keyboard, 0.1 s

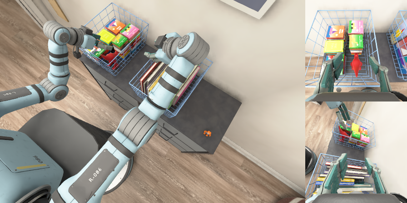R 14 454 371, -38 72 59, 48 -39 79, 50. L -233 572 497, 37 78 50, 80 0 -60, 72. Camera 768, 1 94 33, 100 -2 0

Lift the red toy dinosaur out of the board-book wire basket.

L> f4 k1
